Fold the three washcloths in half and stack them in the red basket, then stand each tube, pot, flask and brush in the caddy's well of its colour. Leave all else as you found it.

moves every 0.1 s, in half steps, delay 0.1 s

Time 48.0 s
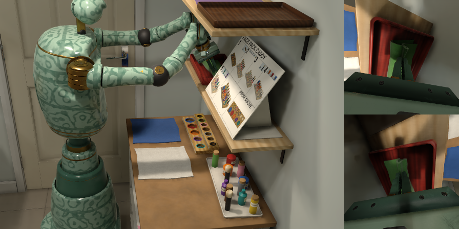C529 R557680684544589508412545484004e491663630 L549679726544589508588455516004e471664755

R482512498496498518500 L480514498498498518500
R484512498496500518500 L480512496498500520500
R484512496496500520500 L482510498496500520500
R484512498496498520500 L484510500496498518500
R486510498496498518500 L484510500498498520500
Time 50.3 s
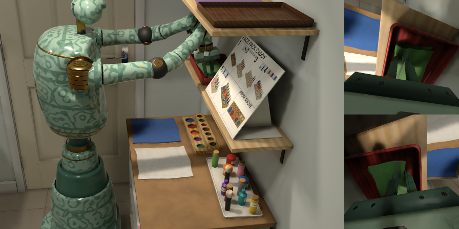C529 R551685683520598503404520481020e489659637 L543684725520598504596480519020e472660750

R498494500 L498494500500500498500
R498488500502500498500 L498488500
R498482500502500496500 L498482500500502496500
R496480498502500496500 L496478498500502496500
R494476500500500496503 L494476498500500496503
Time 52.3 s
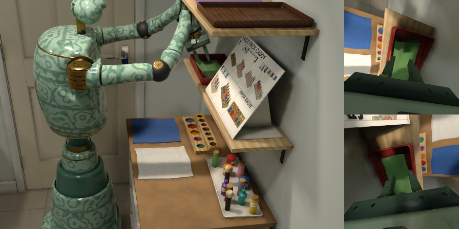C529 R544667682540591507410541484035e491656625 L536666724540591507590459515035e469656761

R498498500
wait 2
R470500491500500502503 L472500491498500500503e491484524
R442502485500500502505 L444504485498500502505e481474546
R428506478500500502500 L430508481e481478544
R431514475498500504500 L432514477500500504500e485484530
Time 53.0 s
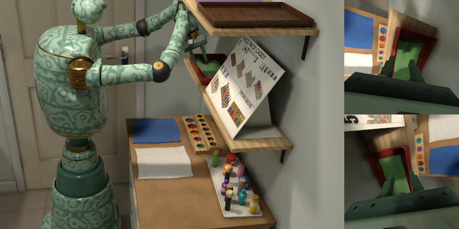C529 R536668680540591507410541484040e491656617 L529667722540591507590459515040e466652768

R439520471 L441518473e490490520
R445522471500500506505 L447522473498498504505e492492516
R451524471500500506500 L451524471498498504500e496496508
R455524469498500506500 L457524469500500506503e500500500
R461530467498500508500 L463528467500500508500
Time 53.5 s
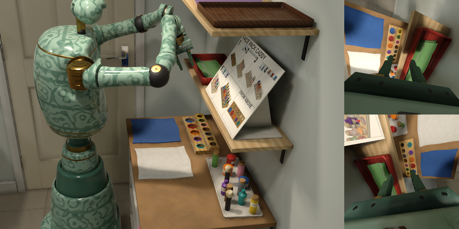C529 R522673673538592507409538484045e490655605 L514672715538592506591461516048e464651771

R465536463498500510505 L467536463498500510500
R467544457498500510500 L471544457498502510500
R469552451498500510500 L473552451498502510505
R471558447498500512500 L475558447498500510500
R475564445498500512505 L475562445498500510500
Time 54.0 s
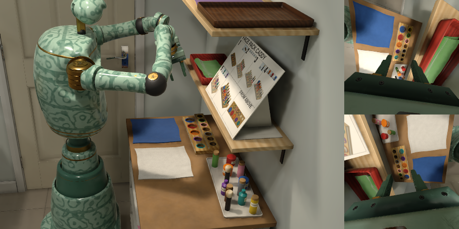C529 R513685662531595505406531484050e487662592 L506684704530595505594469516053e467654765

R477568443498502510500 L479566444498502508500e517542458
R479568444498502510500 L481570444498502508505e515550458
R481568444498502510500 L483572446498500510500e513552456
R485570446498500510505 L485570448500500510500e509550456
R489568450498500510500 L487568450498502508500
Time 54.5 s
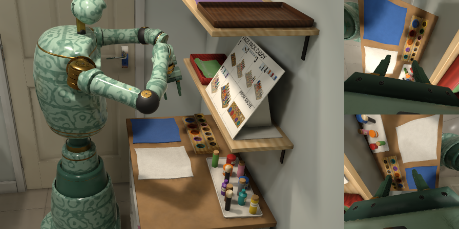C529 R508703647522598504404522484060e479675578 L501702690522598503596478516058e471666754

R491564454498502510500 L489566452498502508500
R493562458498502508500e465546469 L491564458498502508500
R495560460500500506500 L493560460498500506503
R495560460500500506500 L493560462498500506500
R495558462498500506500 L493560462498500506500
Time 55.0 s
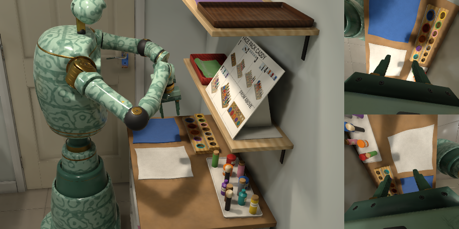C529 R506720635514599503402514484060e469686569 L499719678514599502598485516061e471678744

R497558464498500506500 L495560464500500506500e491548462
R497558466498500506500 L495560466500502506500e487548462
R497560464498500506500 L495560466498502506500
R497558466500500506500 L495558466498500506500
R497558468500502506500 L495560468498500506500
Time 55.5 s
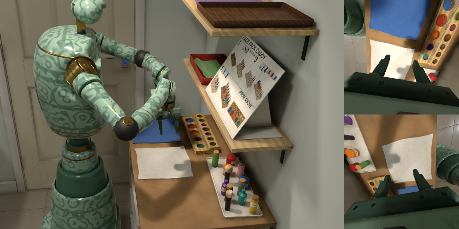C529 R505736625508600501402508484060e461693565 L498735668508600501599492515061e467690733

R499558468498502506500 L497560470498500504500
R499558470498500506500 L497560470498500504500
R499558470500500506500 L499560470498500506500
R499558470500500506500e480524500 L499560472498500506500
R499554474498500506500 L501554476498500504500
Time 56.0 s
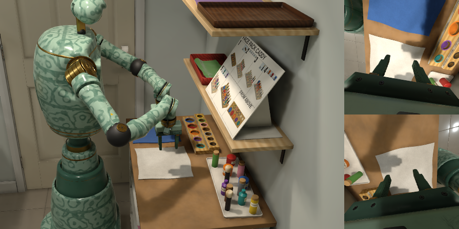C529 R504752617502600501401502485060e455698563 L497752660502600500599498515061e463697723

R498534486 L500534486
L500510496500500500500
hold
R500498500
hold
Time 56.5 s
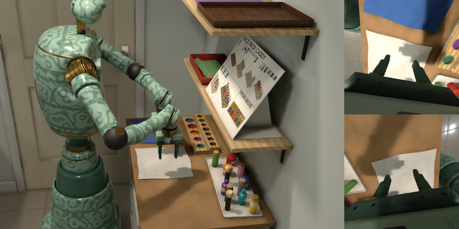C529 R504758614500600500401500484060e454700563 L497758657500600500599500515061e461699720

L500500500
R500498502
R502500502
hold
hold
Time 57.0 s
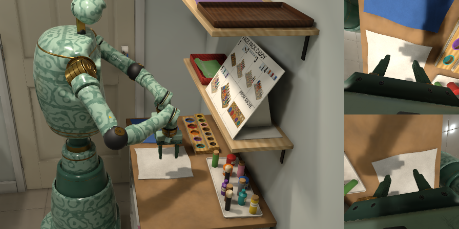C529 R505758614500600500401500484060e454700563 L497758657500600500599500515061e461699720

hold
R496530502 L496530500
R494560502 L492562500
R492572502 L492572500
R494564504 L494562500
R494550504502502498500 L494550500498500500500
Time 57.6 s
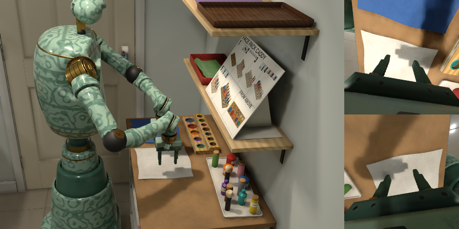C529 R504770615499600500401499484060e452706566 L496770657500600500599500516061e457704717

R496538502 L494538500
R498526500 L498526500
R498520500 L500518500
R498514500 L500514500
R498510500 L500512502
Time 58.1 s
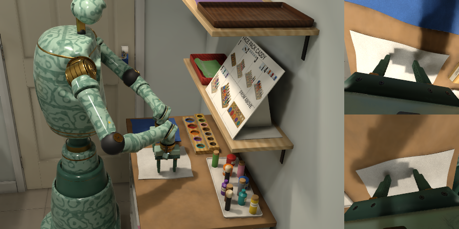C529 R503778615500600500401500485060e450709568 L495778657500600499599500516061e455706715

R500506502 L500508500
R500504500
R500502500 L498502500500500500497
L500502500500500500496
hold
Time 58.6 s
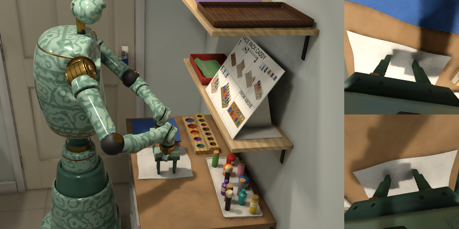C529 R503780615500600500401500485060e450710568 L495780657500600499599501516058e455706714

L500500500
hold
hold
R500502500500500500495 L500502500500500500497
R500502500500500500490 L500502500500500500504
R500502500500500500496
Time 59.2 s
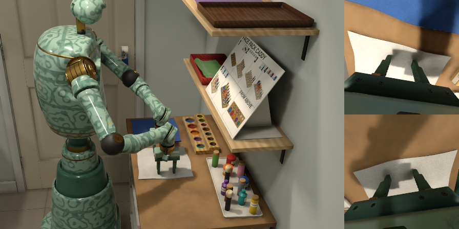C529 R503780615500600500401500485051e450710568 L495780657499600500599501515052e455706714

R500502500500500500497 L500502500500500500506
hold
hold
R502502500500500500497 L500502500500500500506
hold
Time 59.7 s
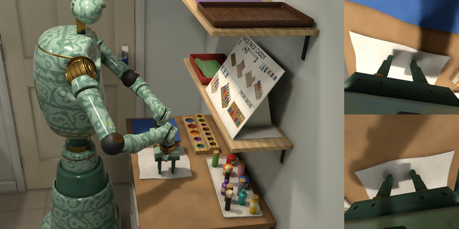C529 R503780615500600500401500485046e450710568 L495780657499600499599501515046e455706714

hold
R500502500500500500495 L500500500500500498505
hold
L500502502
hold
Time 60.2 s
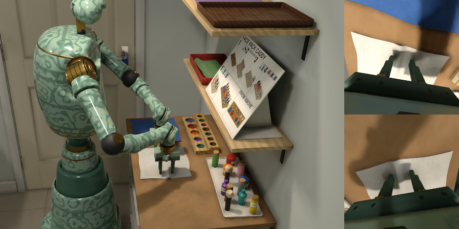C529 R503780615499600500401499485042e450710568 L495780657500600499599500515041e455706714

R500502500500500498496 L500502502500500500507
hold
hold
hold
R500502500500500500496 L502502502502500500505
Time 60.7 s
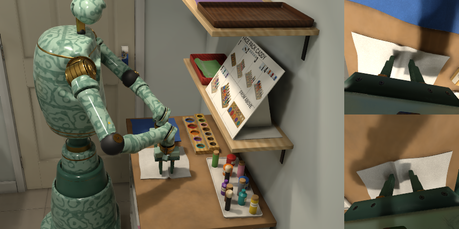C529 R503780615500600500401500485039e450710568 L495780657500600499599500515039e455706714

hold
L500502500500500500500
hold
R502502500500500500495 L500502502500500500507
hold
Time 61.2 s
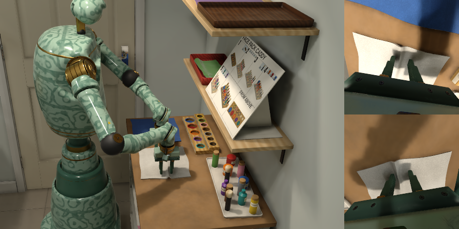C529 R503780615500600500401500485031e450710568 L495780657500600499599500515032e455706714

L502502502500500500490
hold
R500502500500500500497 L500502500500500500506
hold
hold
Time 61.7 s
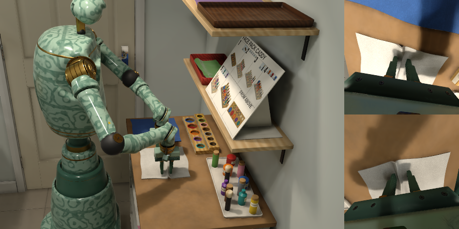C529 R503780615500600500401500485029e450710568 L495780657500600499599501515028e455706714

hold
R500502500500500500495 L500502502500500500496
hold
L500500500500500500496
hold
hold
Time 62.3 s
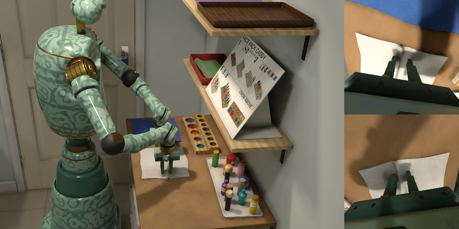C529 R503780615500600500401500485025e450710568 L495780657500600499599501515029e455706714

L500502500500500500505
L500502502500500500510
hold
hold
R500502500500500500496 L500502500502500500490
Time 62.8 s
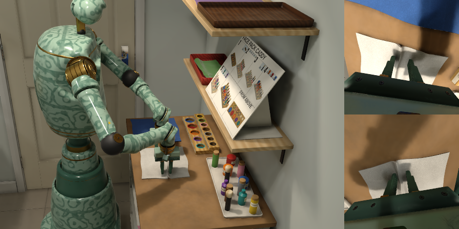C529 R503780615500600500401500485025e450710568 L495780657500600499599500515034e455706714

L500502500502500500490
L500500500500500500494
hold
hold
R500502500500500500495 L500502500500500500497
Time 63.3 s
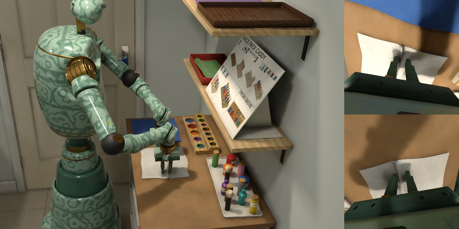C529 R503780615500600500401500485022e450710568 L495780657500600500599500515020e455706714

hold
hold
R500502500500500498495 L500502500500500500495
hold
hold
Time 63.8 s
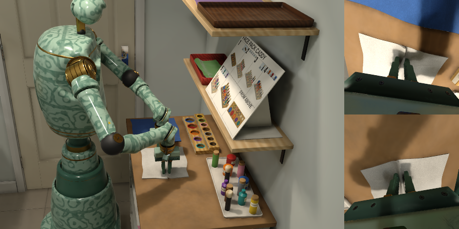C529 R503780615500600500401501485015e450710568 L495780657499600500599501515014e455706714

hold
R500504500500500502492 L500500502500500500493
hold
R500504498 L502502502
hold
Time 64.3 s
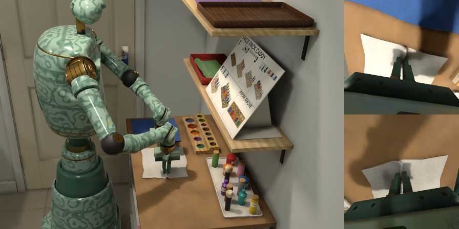C529 R503780615500600501401500484007e450710568 L495780657499600499599501515007e455706714

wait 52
R500496498 L502494502
R500486498 L502484502502500498500
R500480500 L500478502
R500476500498500498500 L498474500
R500472500 L498472500
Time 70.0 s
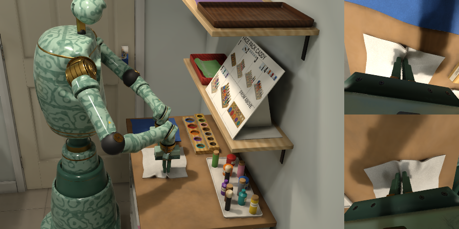C529 R503777615500600501401500485006e451708567 L495776657500600500599500515006e456705716

R500470500 L500470500
R500466498 L500466502502500498500
R500460500500502498500 L500458500
R500454500 L500452500500500498500
R500448502500500498500 L500448502500500498500
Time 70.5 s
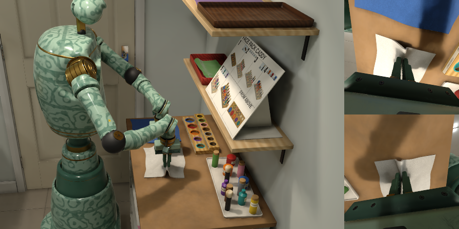C529 R503768615502600500401502485006e452704564 L495767657501600501599498515006e458703719

R502442502500498498500 L500444502500500496500
R502438502500500498500 L500440502
R502436502500500498500 L500436504502500498500
R500436504500500498500e510478492 L502436504502500498500
R502438504500500498500e510480494 L502438504
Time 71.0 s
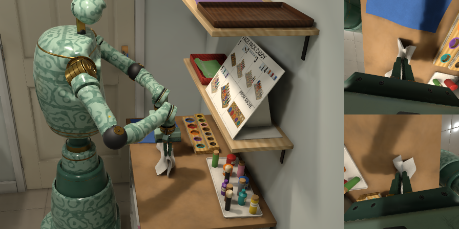C529 R504752616504600500401504485006e454697561 L496751658504600501599495515006e463697723

R502440506500500496500 L502440504502500498500
R504440508500500492500 L504440508502500492500
R504442514502500490500 L504440514502500488500
R504440522502500488500 L504440522502500488500
R505440530502500488500 L505442528502500488500
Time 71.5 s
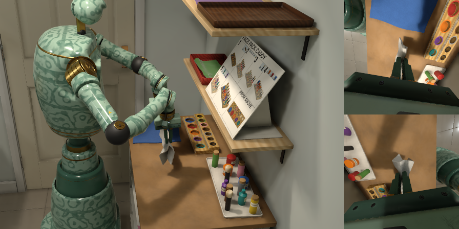C529 R505736618510599501402511485006e457691560 L497735660511599502598489515006e467689727

R505442536502500488500 L505442536502500488500
R505442542502500488500 L505440542502500488500
R505440548500500488500 L505440548502500488500
R507440552500500488500 L507440550502500488500
R507442554502500488500 L507440554502500488500
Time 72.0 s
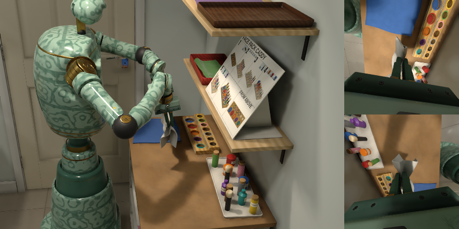C529 R507720629522598502404522486006e466686566 L498719671523597503596477515006e471679739

R507442554502500486500 L507440554504500488500
R505440556502500486500e543476543 L507440556504500488500
R507440556502500488500 L507442556502500488500
R507442554502500488500 L509442554502500488500
R507444550502500486500 L509444550502500488500e493466544
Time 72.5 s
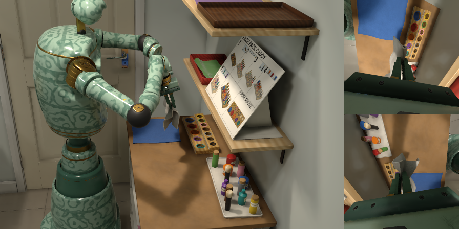C529 R509705644533594504407533486006e478678577 L500704685534594505593466514006e471667753

R509444546502500486500 L509442546502500488500e493468536
R509446542502500488500 L507444542502500488500
R509444540502500486500 L509444538504500486500
R509444538502500482500 L511442536504500484500
R507442536504500482500 L509442536502500484500
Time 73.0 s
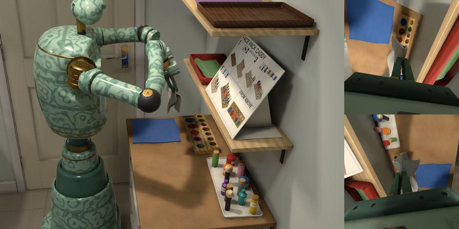C529 R512690656545589505412545487006e485667586 L503689697546589507588454513006e468658763

R507442536504500482500e515472536 L507442536502500482500
R509442536502500482500e513468534 L509440536504500482500
R509442536502500482500e511464536 L511440536504502482500e487480526
R509440536502500482500 L511440536502502482500e485484528
R509442536502500482500 L509442536502500482500e485484526
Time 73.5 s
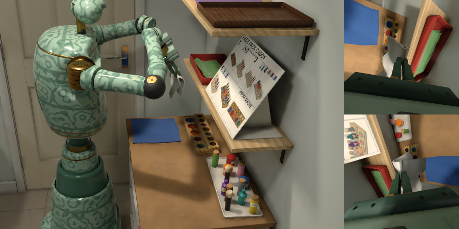C529 R514675665559581507420559489006e488658596 L506674706559580508579440511006e465651771

R511444534502500482500 L511442534502500482500e488488520
R511446530502500480500e501460526 L511444530502500482500
R511448528504500482500e500462522 L513450528502500484500
R513450528504500482500e500470522 L515452526502500482500
R515454524502500482500e501482526 L517454524504500482500
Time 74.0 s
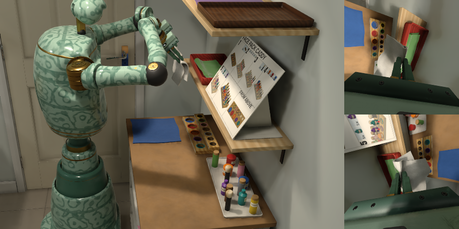C529 R518661674571570509431571491006e489648603 L510659715571570509569428510006e462649775

R518460522502500480500 L518460522504500482500e492496514
R520464516504500482500 L520464518502500482500e492496512
R522466514504500482500 L524466515502502482500e496506508
R528472511502500486500 L528472511502502486500
R536480511500500490500 L536478509502500492500
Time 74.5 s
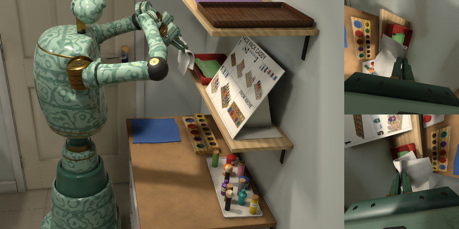C529 R523651679581558510443582492006e490649608 L515650720581558511557418507006e461650777

R548480511502500492500 L546480509500500494500
R554480509502500494500 L554482509500500494500
R560482509502500494500 L558482509502500492500
R562484509502500492500 L560484509502500492500
R560488509500500492500e503526524 L560488509500500492500
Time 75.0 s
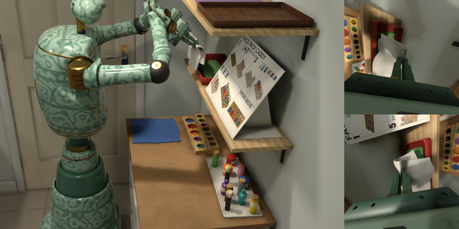C529 R537646681584554511447584493006e491655614 L529645722584553511553415506006e464655772

R558490509500500492500e503528526 L558492509500500492500e515528474
R552496509e502520522 L552494507e513524476
R548498509502500496500 L548498507
R546498507 L544498507
R544500509 L542500507
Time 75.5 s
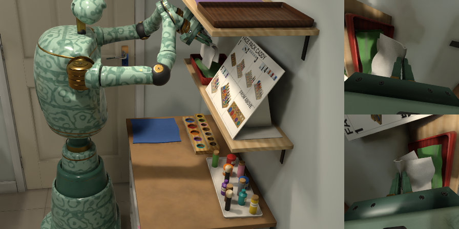C529 R552645684586551510450586493006e491658620 L544643725586550512550413506006e467659767

R544502509 L544502507
R544504507 L544504507
R542504507 L542504505
R542506507 L542504505
R540508507 L540506505
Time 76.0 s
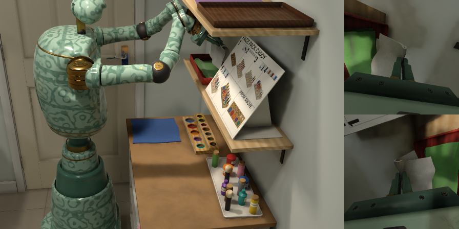C529 R564646685586550510450586493006e491657624 L556645727586550512550413506006e468658763

R540510507 L540508505
R540512507 L540510505
R538512507 L538512505
R536514507 L536516505
R534516505 L532518503
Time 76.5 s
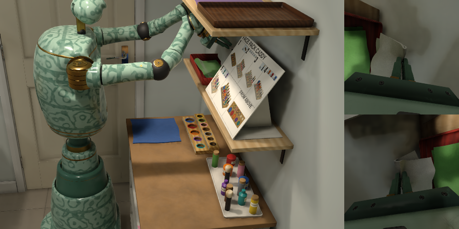C529 R575650687586550510450586493006e490656629 L567648729586550512550413506006e470657758

R520512502 L520512500
L506502500
R498498500
hold
hold
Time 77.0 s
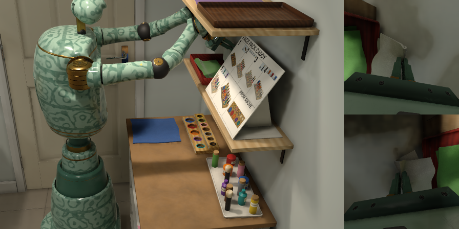C529 R578652687586550511451587493006e490656631 L571650729586550512549413506006e470657757

hold
R498498500
hold
hold
hold
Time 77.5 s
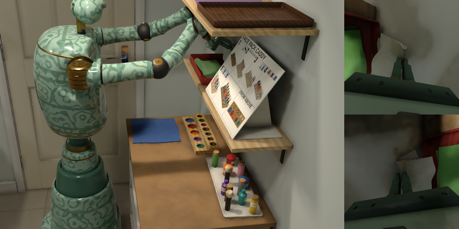C529 R578652687586550511451587494006e490656631 L571650729586550512549413506006e470657757

hold
hold
hold
hold
hold
